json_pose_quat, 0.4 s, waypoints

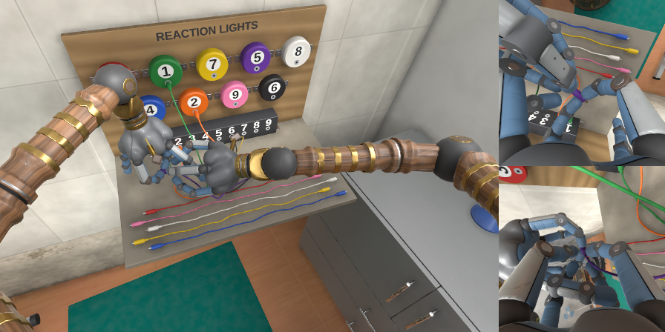R 708 170 186, 48 81 -35, -73 15 -66, 27, tips 0 -22 178, 23 0 178, 0 24 178, -22 0 178. L 731 208 161, -10 -16 -98, -84 54 0, 7, tips 0 13 162, 116 0 177, 0 -13 162, -116 0 177. Base. Camera 169 184 821, 60 -24 -77, -33 -94 4
{"right": {"position": [0.708, 0.170, 0.186], "rotation": [0.567, -0.647, 0.504, 0.072], "gripper": 0.027, "thumb": [0.000, -0.022, 0.178], "index": [0.023, 0.000, 0.178], "middle": [0.000, 0.024, 0.178], "ring": [-0.022, 0.000, 0.178]}, "left": {"position": [0.731, 0.208, 0.161], "rotation": [0.083, 0.475, -0.875, 0.045], "gripper": 0.007, "thumb": [0.000, 0.013, 0.162], "index": [0.116, 0.000, 0.177], "middle": [0.000, -0.013, 0.162], "ring": [-0.116, 0.000, 0.177]}, "base": [0.000, 0.000, 0.000]}

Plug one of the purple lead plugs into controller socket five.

{"right": {"position": [0.711, 0.176, 0.172], "rotation": [0.568, -0.647, 0.505, 0.070], "thumb": [0.000, -0.023, 0.179], "index": [0.023, 0.000, 0.179], "middle": [0.000, 0.023, 0.179], "ring": [-0.023, 0.000, 0.179]}, "left": {"gripper": 0.000, "thumb": [0.000, 0.006, 0.158], "index": [0.117, 0.000, 0.177], "middle": [0.000, -0.002, 0.155], "ring": [-0.115, 0.000, 0.177]}}
